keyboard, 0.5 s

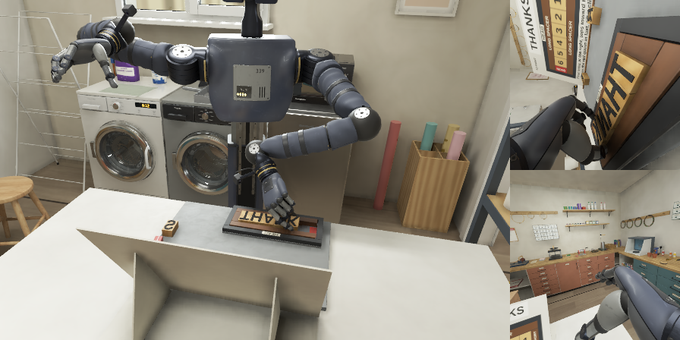R -382 196 843, 26 64 -72, -76 -33 -56, 96, tips 15 -12 123, 21 106 124, 4 106 125, -13 107 122, -28 104 102. L 119 581 848, 68 72 -15, 21 0 98, 32, tips 13 -14 124, 15 -77 125, 6 -45 62, -10 -43 56, -22 -42 51. Base. Camera 627, 1 45 89, 100 -3 0

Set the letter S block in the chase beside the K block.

L> a17 r16 s1 e4 z8 thumb 2 4 0 index 0 -7 0 middle 0 0 8 ring 0 1 6 little 1 2 7
